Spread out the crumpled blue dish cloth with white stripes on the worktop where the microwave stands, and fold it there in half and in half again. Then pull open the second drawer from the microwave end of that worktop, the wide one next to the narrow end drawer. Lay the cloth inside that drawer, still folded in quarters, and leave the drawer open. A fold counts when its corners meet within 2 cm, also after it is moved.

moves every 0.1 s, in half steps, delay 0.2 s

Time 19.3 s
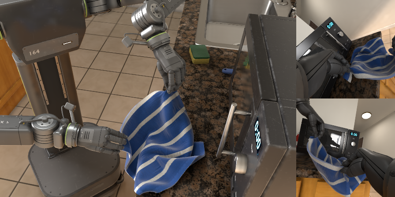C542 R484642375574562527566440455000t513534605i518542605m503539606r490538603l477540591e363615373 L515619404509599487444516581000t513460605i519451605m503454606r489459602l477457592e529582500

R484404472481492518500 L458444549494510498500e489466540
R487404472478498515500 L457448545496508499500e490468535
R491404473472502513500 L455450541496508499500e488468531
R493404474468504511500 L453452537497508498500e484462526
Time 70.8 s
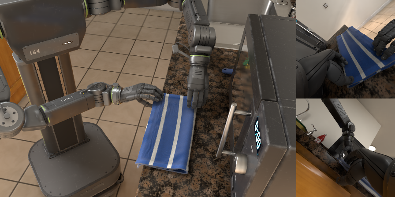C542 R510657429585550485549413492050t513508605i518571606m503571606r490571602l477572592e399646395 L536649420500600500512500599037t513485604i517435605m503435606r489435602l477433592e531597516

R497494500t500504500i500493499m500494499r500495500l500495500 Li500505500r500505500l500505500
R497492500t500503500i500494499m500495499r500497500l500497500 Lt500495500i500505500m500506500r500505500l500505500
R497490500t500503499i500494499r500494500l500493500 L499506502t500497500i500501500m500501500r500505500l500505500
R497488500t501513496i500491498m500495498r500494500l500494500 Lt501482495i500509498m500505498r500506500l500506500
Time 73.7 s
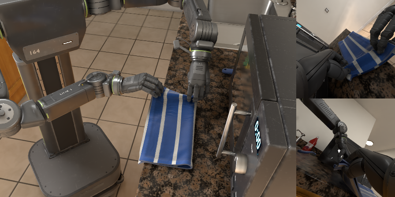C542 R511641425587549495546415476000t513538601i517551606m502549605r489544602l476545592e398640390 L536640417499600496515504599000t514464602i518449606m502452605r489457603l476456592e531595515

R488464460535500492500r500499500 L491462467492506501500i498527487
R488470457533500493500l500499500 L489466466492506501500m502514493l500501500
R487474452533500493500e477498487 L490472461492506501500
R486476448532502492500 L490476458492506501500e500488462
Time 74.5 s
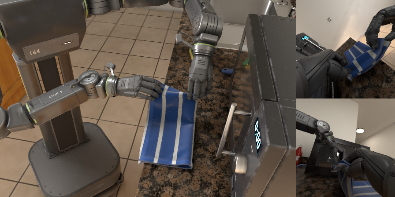C542 R508631412591541511540426446000t513539602i518551606m504549606r489543602l476544592e391641387 L534630405497599488522513597000t515464603i519449606m503452606r489459603l476458592e531592506

R485498439528500494500 L486496450494504501500
R483502441525500494500 L486502450494504501500
R483510441525500494500e473510499 L486508450493504502500r500501500
R485518439523500493500e473512502 L486516448493504502500
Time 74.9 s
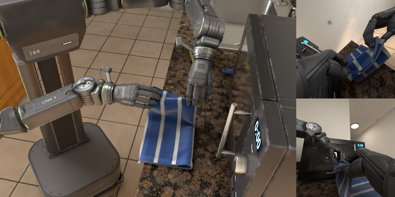C542 R506630403592536517538434435000t513539601i518550606m504549606r489543602l476544592e386642386 L532629398496599485525515596000t515463603i518449607m503452606r489459603l476458592e531592498

R484524436522500495500e473516504 L487524449494504501500
R484532436522500495500e477522510 L486530448494504501500
R484538436521502496500 L484538446494504501500
R485542439518502497500 L486540448
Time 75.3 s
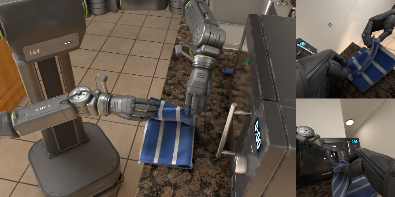C542 R504632393593531522536442427000t513539601i518550606m504549606r489543602l476544592e382644386 L530632389494598483527518595000t515463603i518449607m503452606r489460603l476458592e530594491

R488532454512502497500 L489530463496502499500
L492518478
hold
hold
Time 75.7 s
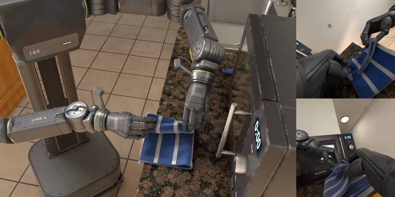C542 R503638384593527524535448422000t513539601i518550606m504549606r489543602l476544592e379648389 L529638382493598481528520594000t515463603i518449607m503452606r489460603l476458592e529597485

hold
R497498500
R496500499 L497500500
R495506491 L495508493
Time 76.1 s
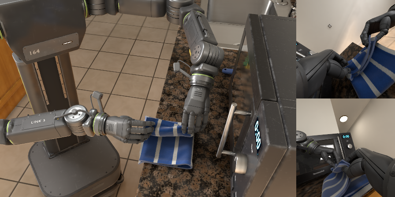C542 R502639384593527524535448422000t513539601i518550606m504549606r489543602l476544592e379648389 L528638381494598480528521594000t515463603i518449607m503452606r489460603l476458592e528598484

R492514484 L493518487
R493522477 L492526481
R490524474 L492530475
R491526473 L492532475
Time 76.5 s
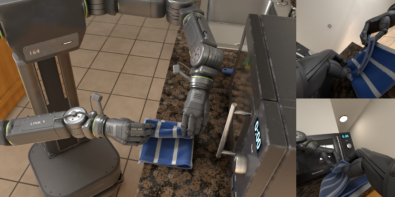C542 R502640382593527524535448422000t513539601i518550606m504549606r489543602l476544592e379649389 L528640380494598480528521594000t515463603i518449607m503452606r489460603l476458592e528598484

R490524474 L490530477
R492518481 L491522483
hold
R497504495
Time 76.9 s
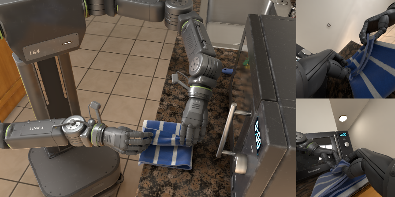C542 R501644378593527524535448422000t513539601i518550606m504549606r489543602l476544592e378652392 L527645376494598480528521594000t515463603i518449607m503452606r489460603l476458592e527601479

hold
hold
hold
R498498496 L500500500
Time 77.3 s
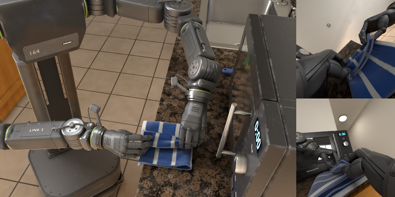C542 R501645377593527524535448422000t513539601i518550606m504549606r489543602l476544592e378652392 L527646375494598480528521594000t515463603i518449607m503452606r489460603l476458592e526602478

R499498494 L501502498
R500498490 L501502496
R502498488 L502504494
R502498488 L502504494
R502498488 L502504494
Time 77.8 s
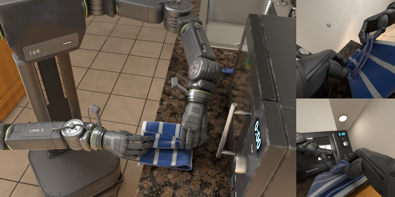C542 R501645376593527524535448422000t513539601i518550606m504549606r489543602l476544592e379652392 L527646374494598480528521594000t515463603i518449607m503452606r489460603l476458592e526602477

L501502496
hold
R498498499
hold
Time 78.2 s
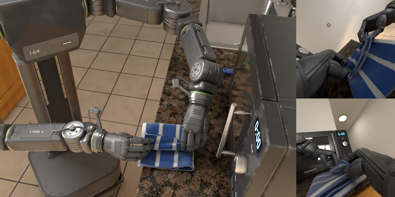C542 R502645374593527524535448422000t513539601i518550606m504549606r489543602l476544592e379652392 L528647373494598480528521594000t515463603i518449607m503452606r489460603l476458592e526603476

hold
R501486508 L499484507
R502476517e505492494 L502468514e504480508
R502466520e502474478 L502458517
R501464518500498500500e502470476 L502454517
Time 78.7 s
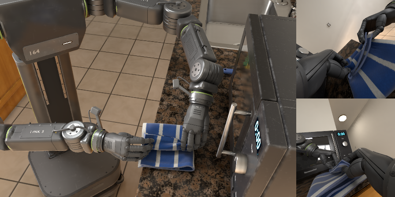C542 R502644375593527524535448422000t513539601i518550606m504549606r489543602l476544592e379651391 L528646374494598480528521594000t515463603i518449607m503452606r489460603l476458592e526602477

R498468512e500470474 L500458513
R497470507e501474480 L498462509
R498474503e501478483 L496466505
R498478503 L498470503
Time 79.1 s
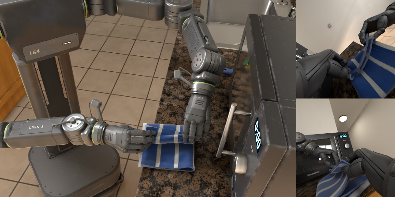C542 R502639377593527524535448422000t513539601i518550606m504549606r489543602l476544592e379648389 L529640376494598480528521594000t515463603i518449607m503452606r489460603l476458592e527599479

L498478503
R497490500
hold
R497496500
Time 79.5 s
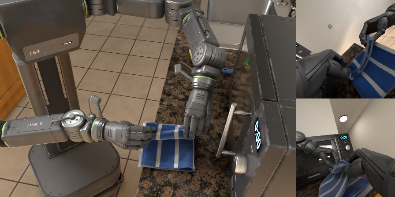C542 R502636377593527524535449422000t513539601i518550606m504549606r489543602l476544592e379645386 L529636376494598480528521594000t515463603i518449607m503452606r489460603l476458592e527597479

hold
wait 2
R497510495 L497514495
R496522489 L496528489
R496530486 L494538485
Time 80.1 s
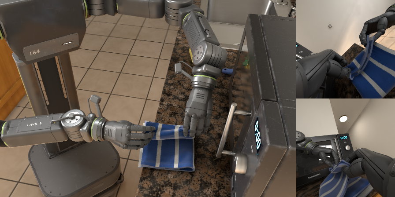C542 R502636377593527524535448422000t513539601i518550606m504549606r489543602l476544592e379645386 L529636376494598480528521594000t515463603i518449607m503452606r489460603l476458592e527597479

R496532486 L494540485
R496530486 L494538488
R496528489 L495534491
R496524492 L493532492
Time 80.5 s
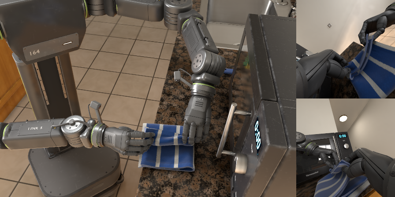C542 R502641375593527525535449422000t513539601i518550606m504549606r489543602l476544592e379648388 L528641374494598480528521594000t515463603i518449607m503452606r489460603l476458592e526599477

R495520493t506530480 L495526493
Rt504520489i498483493m500492496r500505501l499505501 L495518496
Rt501497500i499499498m499504499r500514501l499513501
Rt500479503i500511500m499512500r500518500l500519500 L497504500
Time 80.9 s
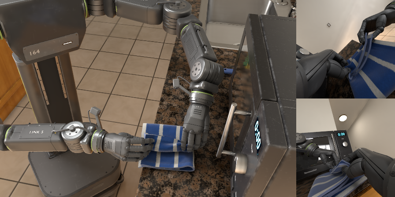C542 R502645373593527525535449422000t512539602i518551606m504549606r489543602l476545592e379652391 L528647372494598480528521594000t515463603i518449607m503452606r489460603l476458592e525603475

Rt501476503i500512500m500513500r501512499l501515499
Rt500477502i500512500m500510500r501509499
Rt500491501i500505500m500504500l501504499
Rt500498500i500501500r500503500
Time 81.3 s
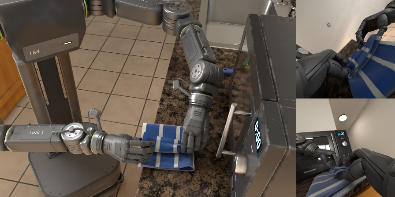C542 R502645373593527524535449422028t513520604i518561606m503561605r489559602l476562592e379652392 L528647372494598480528521594000t515463603i518449607m503452606r489460603l476458592e525603475

Rt500502500i500499500m500499500
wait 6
R493498502
R486498502
R475498503
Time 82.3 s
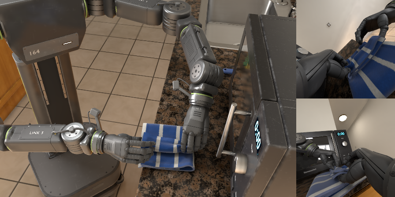C542 R502645373593527524535449422034t513516604i518563605m503563605r490563602l477565591e379652392 L528647372494598480528521594000t515463603i518449607m503452606r489460603l476458592e525603475

R465500503
R456498503
R451500504
R449498506
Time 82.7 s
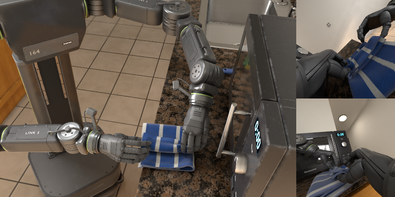C542 R498645373593527524535449422034t513516604i518563605m503562605r490563602l477565591e376652391 L528647372494598480528521594000t515463603i518449607m503452606r489460603l476458592e525603475

R451498507t500497500i500502500m500503500r500503500l500503500
R454498509t500492500i500508500m500508500r500508500l500508500
R457496512t500487500i500512500m500513500r500512500l500510500e461496497
R460496512t500490500i500510500r500510500e461494497
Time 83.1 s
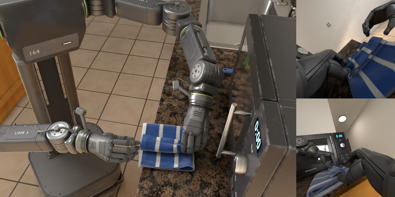C542 R491645374593527524535449422037t513515605i518564605m503564605r490565602l477567591e369652391 L528647372494598480528521594000t515463603i518449607m503452606r489460603l476458592e525603475

R463494514
R463494517
R466492517l500501500
R474492513
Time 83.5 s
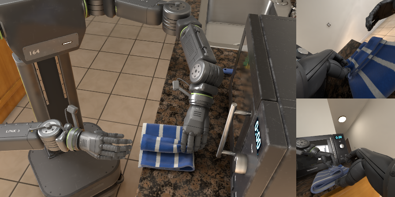C542 R485645376593527524535449422059t513504605i518575605m503576605r490576602l477575591e362652390 L528647372494598480528521594000t515463603i518449607m503452606r489460603l476458592e525603475

Rl500502500
hold
hold
hold
